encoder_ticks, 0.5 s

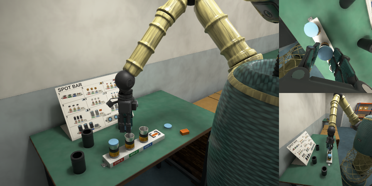R joints 140 15 35 123 -54 -41 42, 587 -44 955, 1 0 -100, 41 -91 1, 44. Torso joints 617. Base. Camera 111 634 1496, 47 -78 -41, -86 -51 0
3637,2216,2441,3442,1434,1579,2523,44,617,0,0,2048

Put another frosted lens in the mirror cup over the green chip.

3639,2212,2431,3456,1425,1596,2531,38,617,0,0,2048
